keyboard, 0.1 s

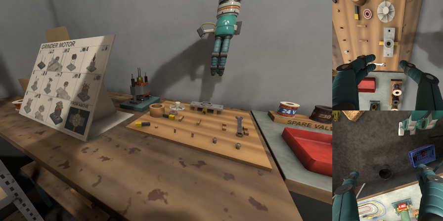R 393 1 -202, 0 100 0, -72 0 70, 126, tips 0 -75 146, 12 74 147, -12 74 147. L 179 26 426, 0 100 0, 44 0 90, 53, tips 0 36 146, 12 -35 147, -12 -34 147. Base. Head 44 23. Camera 195, 0 38 92, 100 0 0

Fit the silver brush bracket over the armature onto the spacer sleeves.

L> d2 f19
